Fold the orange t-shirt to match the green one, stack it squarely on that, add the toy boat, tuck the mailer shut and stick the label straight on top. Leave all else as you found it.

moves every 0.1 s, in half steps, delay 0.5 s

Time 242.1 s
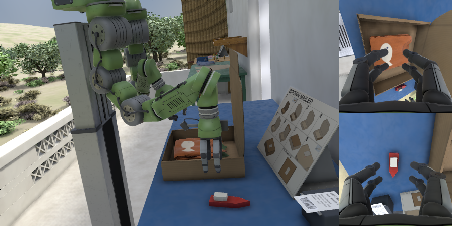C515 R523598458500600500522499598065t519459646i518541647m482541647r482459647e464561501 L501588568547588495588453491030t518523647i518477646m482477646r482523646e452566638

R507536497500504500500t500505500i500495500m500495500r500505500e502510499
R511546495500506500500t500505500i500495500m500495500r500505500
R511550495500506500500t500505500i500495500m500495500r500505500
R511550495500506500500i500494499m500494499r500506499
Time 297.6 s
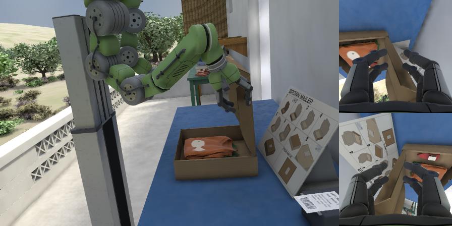C515 R550559480543586527410540516034t519475646i518525646m482525647r482475647e468542500 L563559600537586464591460497034t519524646i518475647m482475647r482525647e478549613

R480500524 L476502480
R480502524 L476502480498500501500
R484502518502498499500 L483502486
R489502516 L488502488497502499500
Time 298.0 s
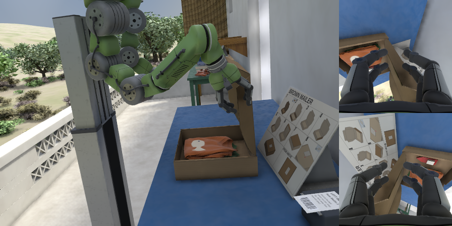C515 R550559479543586526410542509034t519475646i518525646m482525647r482475647e467542500 L563559601537586465590458490034t519524646i518475647m482475647r482525647e478550613

R494502516503498501500 L490502487
R494502516 L490502487
R494502516 L492502486
R494502516502500499500 L491502484498502501500
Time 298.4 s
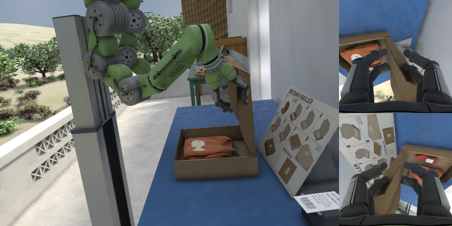C515 R548559482543586526410542510034t519475646i518525646m482525647r482475647e464543503 L560559598537586465590458491034t519524646i518475647m482475647r482525647e475550612

R495502518 L491502484
R497502517 L494502485
R498502516502498499500 L496502486
R499502513 L496502486498500501500
